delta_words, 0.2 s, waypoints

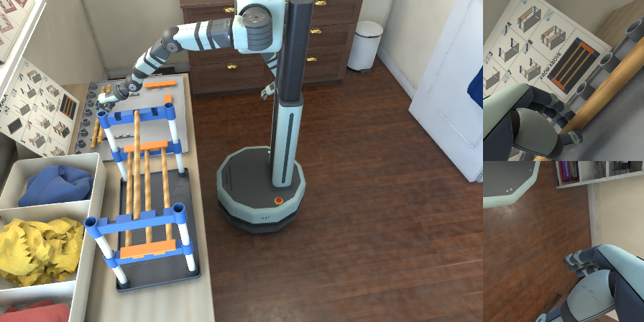R 173 1296 1704, 11 84 53, -95 25 -20, 81, tips 13 -10 103, 18 89 104, 3 90 105, -11 90 102. L -591 990 1200, -34 94 -6, 93 34 14, 11, tips 12 -28 104, 20 -51 105, 5 -52 105, -8 -34 49. Base. Camera 1854, 0 74 67, 100 0 0

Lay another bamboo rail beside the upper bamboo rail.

R right 0 L right 4 up 38 near 9 tipaway 0 close 11t501489497i499506498m500506498r500499498 B500500500
